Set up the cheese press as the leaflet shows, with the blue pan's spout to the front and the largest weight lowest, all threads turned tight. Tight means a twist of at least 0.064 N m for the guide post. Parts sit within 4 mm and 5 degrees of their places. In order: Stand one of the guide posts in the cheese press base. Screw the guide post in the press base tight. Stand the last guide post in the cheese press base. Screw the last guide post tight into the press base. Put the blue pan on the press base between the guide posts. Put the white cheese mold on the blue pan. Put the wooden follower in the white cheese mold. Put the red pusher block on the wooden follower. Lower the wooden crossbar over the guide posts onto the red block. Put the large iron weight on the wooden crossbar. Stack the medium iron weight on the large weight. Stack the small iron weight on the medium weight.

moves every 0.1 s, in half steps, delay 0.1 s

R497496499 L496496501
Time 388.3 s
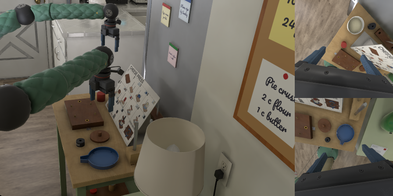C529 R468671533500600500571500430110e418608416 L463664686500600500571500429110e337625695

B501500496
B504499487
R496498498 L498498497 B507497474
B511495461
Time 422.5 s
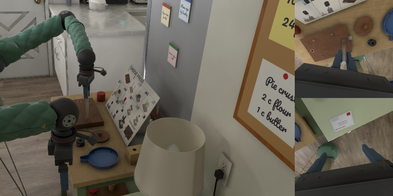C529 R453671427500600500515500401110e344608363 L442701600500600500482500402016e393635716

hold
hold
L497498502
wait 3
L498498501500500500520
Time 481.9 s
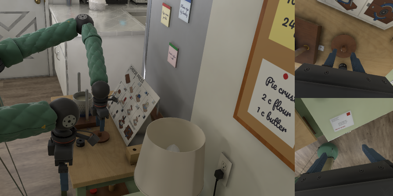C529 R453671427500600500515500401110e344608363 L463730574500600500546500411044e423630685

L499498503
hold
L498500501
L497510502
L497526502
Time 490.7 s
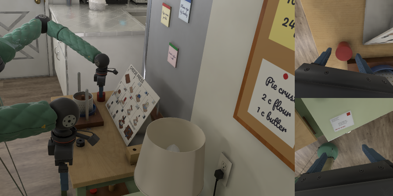C529 R454671427500600500515500401110e344609363 L454736671500600500505500400075e351651737

L497514499500500500460
L498502501500500500460
L498498501500500500460
L498494501500500500490
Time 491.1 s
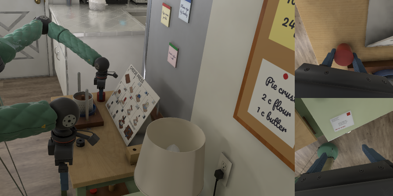C529 R453671427500600500515500401110e344609363 L454739671499600500505500400050e351652737

L497474499500500500490
L496448498500500500490
L493418490e494474499
L490398478500498500500e496466498
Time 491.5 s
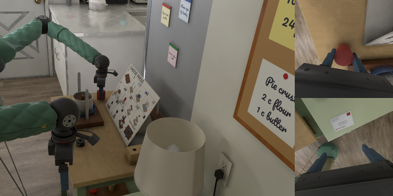C529 R454671427500600500515500401110e344609363 L453732671499600500505500400050e350649738

L479398456500494500500
L470408436500490500500
L463426421500490500500
L458436410500488500500e531468488
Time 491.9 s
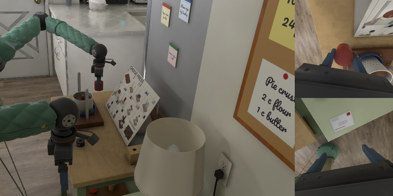C529 R453671427500600500515500401110e344609363 L449712660500600500510500401050e350643737

L456444409500488500500e536462485
L454446405498488501500e539460483
L456456404497488499500e545460477
L457464406499488498500
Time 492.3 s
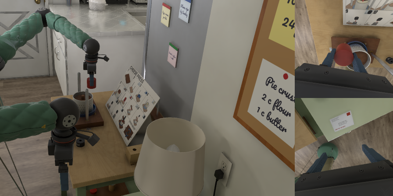C529 R453672427500600500515500401110e344608363 L440701640500600500519500402050e357635733

L463494426500490500500
L471520444498492501500
L484534470
L494530492
